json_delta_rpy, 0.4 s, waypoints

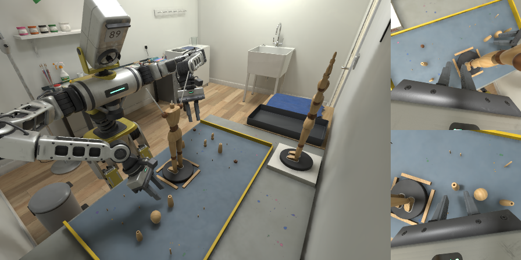R 497 -171 88, 43 25 -87, 50 -87 0, 36. L 457 105 243, 41 -29 -87, -57 -82 1, 23. Base. Camera 867 -454 643, -49 68 -55, 82 58 -2

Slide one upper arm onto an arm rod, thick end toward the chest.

{"right": {"position": {"x": 32.0, "y": 18.1, "z": -61.4}, "rotation": {"roll": -0.1, "pitch": 0.1, "yaw": 0.0}}, "left": {"position": {"x": 0.1, "y": 0.1, "z": 0.0}}, "base": {"forward": 0.2, "left": 0.0, "turn_left": 0.0}}
